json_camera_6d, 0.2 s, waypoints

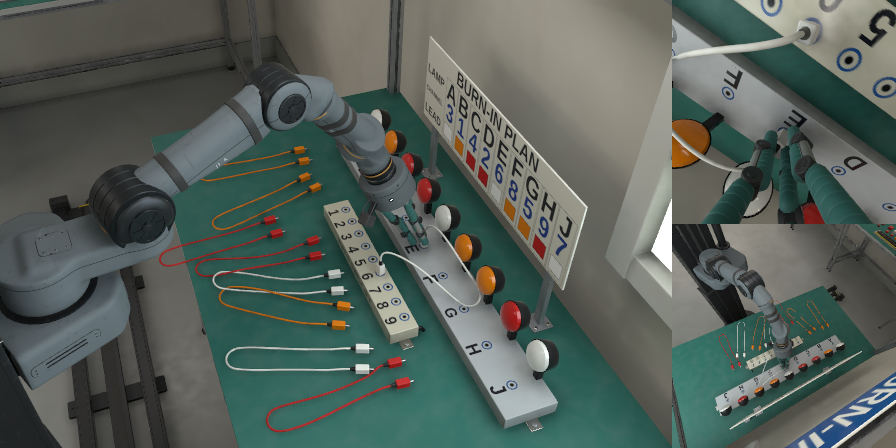R 176 27 1562, 44 64 63, -89 38 24, 17. Base. Camera 1945, -2 -73 -68
{"arm": {"position": [0.176, 0.027, 1.562], "rotation": [0.094, 0.669, -0.737, -0.892, 0.385, 0.236], "gripper": 0.017}, "base": [0.000, 0.000, 0.000]}

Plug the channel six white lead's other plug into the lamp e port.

{"arm": {"position": [0.176, 0.027, 1.562], "rotation": [0.087, 0.674, -0.734, -0.899, 0.370, 0.234], "gripper": 0.030}, "base": [0.000, -0.001, -0.001]}
